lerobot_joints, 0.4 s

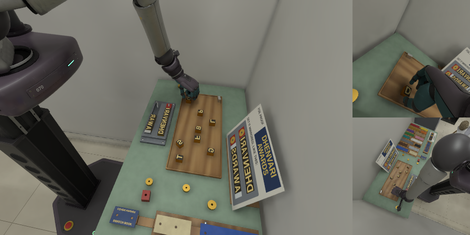R joints -41 76 13 85 73 -38 -38, 467 370 39, 0 0 -100, 100 -1 0, 21, tips 15 22 124, 15 72 126, 6 43 74, -10 41 66, -21 39 59. Torso joints 867. Base. Camera 546 -294 610, -14 67 -73, 98 22 1
{"j1.pos": -40.8, "j2.pos": 75.8, "j3.pos": 12.9, "j4.pos": 85.1, "j5.pos": 73.1, "j6.pos": -37.8, "j7.pos": -37.9, "grip.pos": 22, "thumb_x.pos": 15.2, "thumb_y.pos": 21.7, "thumb_z.pos": 124.2, "index_x.pos": 15.2, "index_y.pos": 72.3, "index_z.pos": 125.7, "middle_x.pos": 6.1, "middle_y.pos": 43.5, "middle_z.pos": 74.2, "ring_x.pos": -9.6, "ring_y.pos": 40.6, "ring_z.pos": 66.4, "little_x.pos": -21.3, "little_y.pos": 39.4, "little_z.pos": 59.4, "t1.pos": 867.3, "forward.pos": 0.0, "left.pos": 0.0, "turn_left.pos": 0.0}

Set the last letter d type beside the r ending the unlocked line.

{"j1.pos": -41.0, "j2.pos": 77.3, "j3.pos": 12.7, "j4.pos": 83.9, "j5.pos": 72.4, "j6.pos": -37.7, "j7.pos": -37.3, "grip.pos": 10, "thumb_x.pos": 15.3, "thumb_y.pos": 29.4, "thumb_z.pos": 124.3, "index_x.pos": 15.3, "index_y.pos": 61.8, "index_z.pos": 125.8, "middle_x.pos": 6.0, "middle_y.pos": 44.0, "middle_z.pos": 74.0, "ring_x.pos": -9.6, "ring_y.pos": 40.6, "ring_z.pos": 66.5, "little_x.pos": -21.0, "little_y.pos": 38.6, "little_z.pos": 58.7, "t1.pos": 867.3, "forward.pos": 0.1, "left.pos": 0.0, "turn_left.pos": 0.0}
